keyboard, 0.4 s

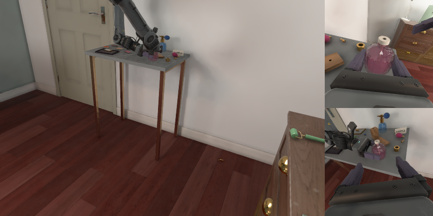R -41 332 1410, 2 41 91, 100 0 -2, 94. L -34 398 1541, 90 26 -35, -37 0 -93, 72. Base. Camera 1245, 3 46 89, 100 -6 0

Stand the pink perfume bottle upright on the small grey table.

L> f6 l1 x5
